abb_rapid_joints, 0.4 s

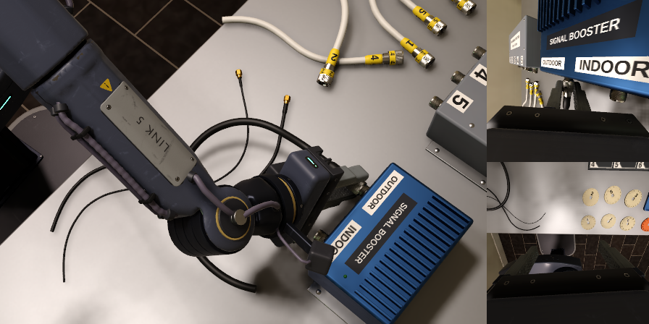R joints -40 6 -19 96 -17 85 23, 375 -178 302, 0 0 -100, 0 -100 0, 110. L joints -29 71 -32 70 -55 54 40, 650 225 44, 34 72 -61, -6 -63 -78, 19. Torso joints 527. Camera 753 -34 780, -29 26 -92, 81 58 -9
T_ROB_R: MoveAbsJ [-39.7,5.7,-19.5,96.5,-16.9,85.5,22.6], vmax, fine, tool0;
T_ROB_R: g_MoveTo 110.0;
T_ROB_L: MoveAbsJ [-29.4,71.2,-31.9,69.9,-54.5,53.8,39.8], vmax, fine, tool0;
T_ROB_L: g_MoveTo 19.1;
Set_torso [526.8];

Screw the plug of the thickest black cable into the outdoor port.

T_ROB_L: MoveAbsJ [-29.4,71.4,-32.0,69.8,-54.5,53.8,39.9], vmax, fine, tool0;
T_ROB_L: g_MoveTo 30.1;
